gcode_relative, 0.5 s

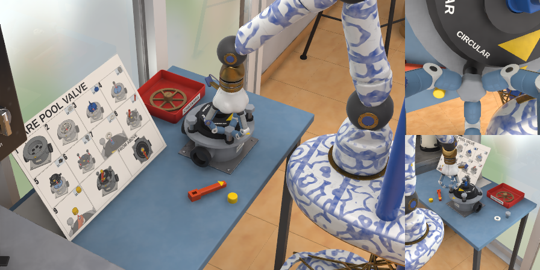R 383 111 123, 0 0 -100, -80 -60 0, 23, tips 0 -21 132, 16 9 133, -17 10 132. Base. Camera -188 1262 1195, 38 -66 -64, -87 -49 0

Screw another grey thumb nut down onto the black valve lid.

G91 G1 X-0.2 Y0.5 Z0.1 A-0.1 B-0.2 C19.7 S29.8
M100 (thumb) 0.0 -9.8 3.0
M100 (index) 10.5 6.9 4.7
M100 (middle) -10.2 8.6 6.0
